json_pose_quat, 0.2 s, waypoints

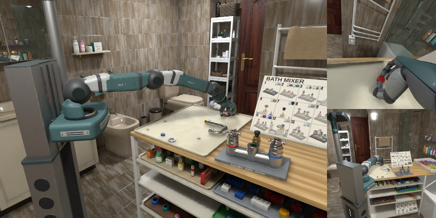R 822 296 882, 0 28 -96, 100 -2 0, 7, tips 18 30 106, 19 62 108, 6 44 69. Base. Camera 358 -923 1359, 6 95 -31, 100 -8 -4
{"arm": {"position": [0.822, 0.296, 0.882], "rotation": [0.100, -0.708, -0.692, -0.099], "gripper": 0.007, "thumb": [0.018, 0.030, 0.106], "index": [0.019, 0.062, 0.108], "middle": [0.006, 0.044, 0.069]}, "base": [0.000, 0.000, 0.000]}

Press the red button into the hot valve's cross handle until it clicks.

{"arm": {"position": [0.822, 0.295, 0.891], "rotation": [0.099, -0.711, -0.689, -0.100], "gripper": 0.000, "thumb": [0.018, 0.037, 0.103], "index": [0.020, 0.053, 0.104], "middle": [0.006, 0.044, 0.065]}}
